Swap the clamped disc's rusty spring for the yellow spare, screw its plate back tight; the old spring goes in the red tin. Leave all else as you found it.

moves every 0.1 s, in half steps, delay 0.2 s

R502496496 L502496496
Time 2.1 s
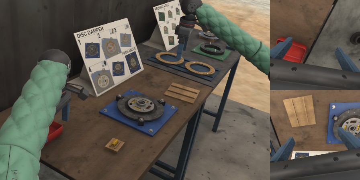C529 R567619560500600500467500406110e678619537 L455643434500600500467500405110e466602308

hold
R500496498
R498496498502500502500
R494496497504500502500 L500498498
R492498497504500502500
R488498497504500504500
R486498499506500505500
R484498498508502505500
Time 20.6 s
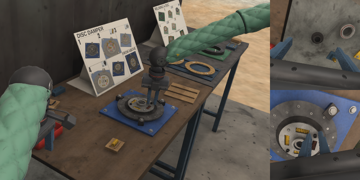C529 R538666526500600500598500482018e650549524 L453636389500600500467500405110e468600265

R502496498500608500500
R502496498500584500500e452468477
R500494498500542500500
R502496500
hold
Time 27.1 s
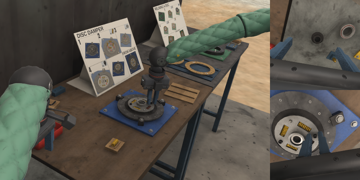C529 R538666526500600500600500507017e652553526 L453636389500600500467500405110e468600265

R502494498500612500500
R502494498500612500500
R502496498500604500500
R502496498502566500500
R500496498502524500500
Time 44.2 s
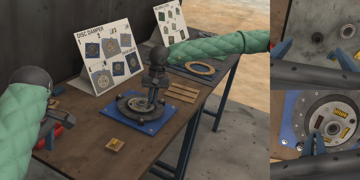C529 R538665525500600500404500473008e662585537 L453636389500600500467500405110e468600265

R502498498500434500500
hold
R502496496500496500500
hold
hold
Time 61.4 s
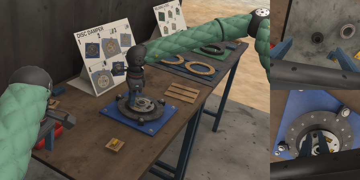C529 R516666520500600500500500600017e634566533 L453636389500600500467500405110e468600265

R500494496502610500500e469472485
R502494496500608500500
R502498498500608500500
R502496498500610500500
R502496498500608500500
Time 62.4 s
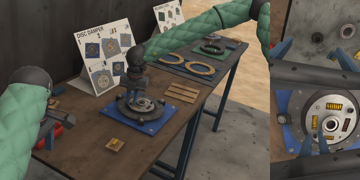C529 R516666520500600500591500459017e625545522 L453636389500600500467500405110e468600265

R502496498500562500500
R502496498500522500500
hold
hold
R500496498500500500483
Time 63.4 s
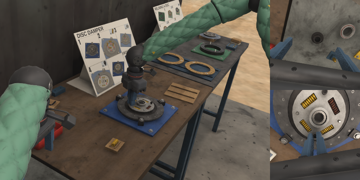C529 R516666520500600500561500421009e621539517 L453636389500600500467500405110e468600265

R500496496500412500500e513554537
R502494496498390502500
R502494496498384502500
R502494496500384500500
R500494496500388500500
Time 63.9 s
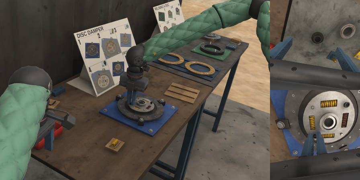C529 R516666520500600500599500483009e628549524 L453636389500600500467500405110e468600265

R500494496500388500500e502552526
R502494496500386500500
R502494496500388500500
R502494496500388500500
R502494496500390500500e492538517
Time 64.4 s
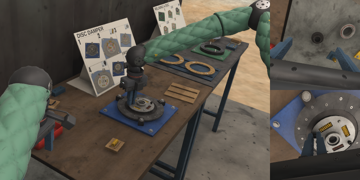C529 R515666520500600501564499577009e632560530 L453636389500600500467500405110e468600265

R502494496498386500500
R502494498498388498500
R504494498500386498500
R502494498500388500500e489526509
R502494498500388500500
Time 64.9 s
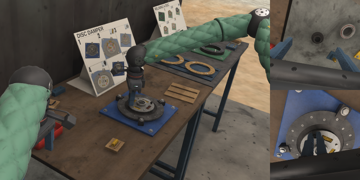C529 R515666520500600500465500594009e635568534 L453636389500600500467500405110e468600265

R502494498500388500500
R502494498500386500500e487520507
R502494498500388500500
R502494498502388500500
R502494498502388500500e486512503
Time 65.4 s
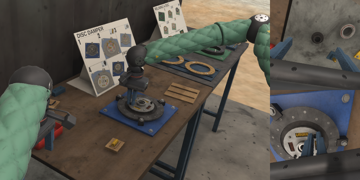C529 R515666520500600500402500518009e637575536 L453636389500600500467500405110e468600265

R502494498500388500500
R502494498500386498500
R502494498502394500510e484510502
R502494498502434500508
R502494498500476500500
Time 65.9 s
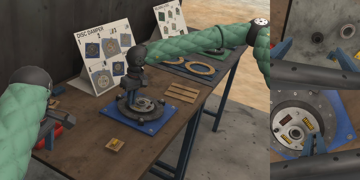C529 R516666520500600500427500431009e637577537 L453635389500600500467500405110e468600265

hold
R500498498500508500500
R500498498500546500500
R502496498500584500500e478488496
R502494498500604500500
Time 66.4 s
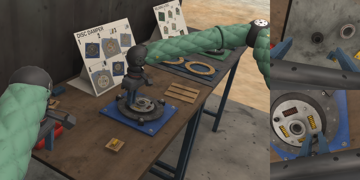C529 R515666520500600500432500427017e638578537 L453636389500600500467500405110e468600265

R502496498500606500500
R502496496500608500500e478484494
R502496496500608500500
R502496498500608500500
R502496498502608500500e478482494
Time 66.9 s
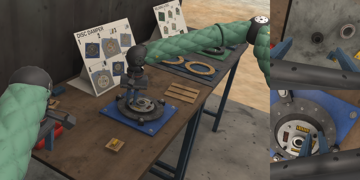C529 R516666520500600500401500516017e637574536 L453636389500600500467500405110e468600265

R502496498502608500500
R502496498500606500500
R500494498500608502500
R500496496500608502500e475476490
R502496496500608500500
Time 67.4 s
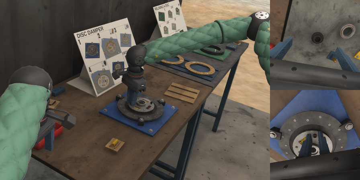C529 R515666520500600500460500591017e635569534 L453636389500600500467500405110e468600265

R502496498500608500500e473476489
R502494498502606500500
R502496498500606500500
R502496498500608500500e469472485
R502496498500608500500
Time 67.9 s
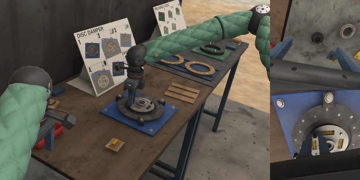C529 R516666520500600500546500589017e634563532 L453636389500600500467500405110e468600265

R502496496500606500500
R502494498502608500500e464464479
R502496498502608500500
R500496498500606500500
R502496496500606500500
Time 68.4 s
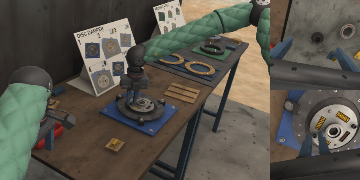C529 R516666520500600501600500499017e629552526 L453636389500600500467500405110e468600265

R502496496500610500500e456460472
R502494498500608500500
R502494498500600500500
R500496498500564500500
hold
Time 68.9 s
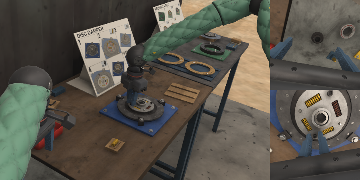C529 R516666520500600500556500417017e622539517 L453636389500600500467500405110e468600265

hold
hold
R502496498502500500483
R502494496
hold
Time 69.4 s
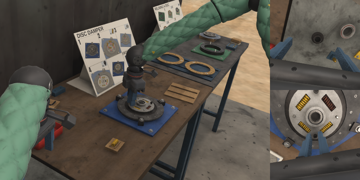C529 R516666520500600500547500412017e620537516 L453636389500600500467500405110e468600265

hold
R502496498500492500500
R502496498500454500500
R502496498500412500500e514558542
R502496498500392500500
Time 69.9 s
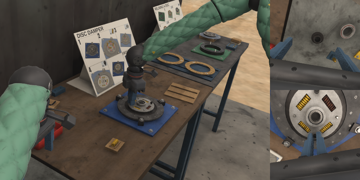C529 R516666520500600501559500419009e622539517 L453636389500600500467500405110e468600265

R502496498498388500500
R502496496500386500500
R502496496500386500500
R502496496500388500500e501552528
R502496496500386500500
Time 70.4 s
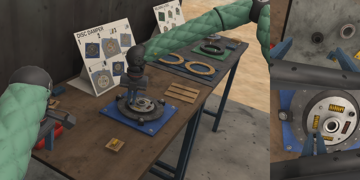C529 R516666520500600501600500508009e629552526 L453636389500600500467500405110e468600265

R502496498500388500500
R502496496500388500500
R502496498500388500500e493538515
R502496498500388500500
R502496498500386498500
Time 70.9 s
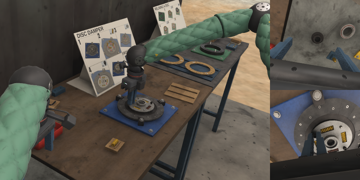C529 R515666520500600501544500590008e634563532 L453636389500600500467500405110e468600265

R502496498500388500500e489528511
R502496498500388500500
R502496498500386500500e489526509
R502496498500386500500
R502496498500386500500
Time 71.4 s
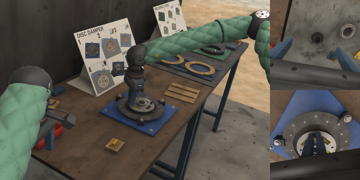C529 R516666520500600500445500583008e636571535 L453636389500600500467500405110e468600265

R502496498502388500500e485516505
R502496498502386500500
R502496498500388498500e485516505
R502496498500388498500
R502496498500386500500
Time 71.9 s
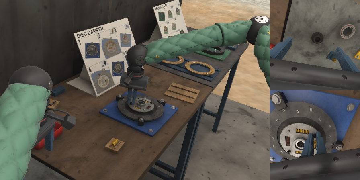C529 R516666520500600500400500494008e637576536 L453636389500600500467500405110e468600265

R502496498500386500500e484510502
R502496498502386500500
R502496498502396500510e484510502
R502496498500432500509
hold
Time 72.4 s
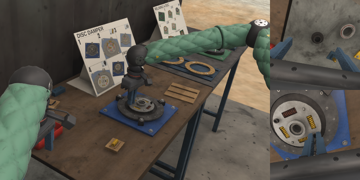C529 R515666520500600500453500412008e638580538 L453636389500600500467500405110e468600265

hold
R502496496502508498500
R502496496502544500500
R502496496500584500500e480488496
R502496498500604500500
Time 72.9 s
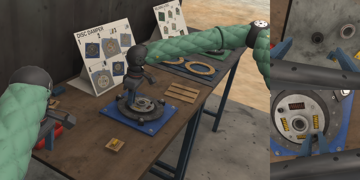C529 R516666520500600501451500413017e638579537 L453636389500600500467500405110e468600265

R500496498500608500500
R500496498500612502500e482488496
R502496498500608502500
R504496498500606500500
R502494496500610500500
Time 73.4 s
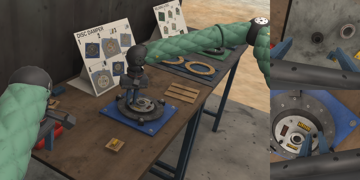C529 R515666520500600500402500482017e637577537 L453636389500600500467500405110e468600265

R500494496500608500500e476482494
R502496498500608500500
R502496498500608500500
R502496498502610500500e473476489
R500496498502608500500
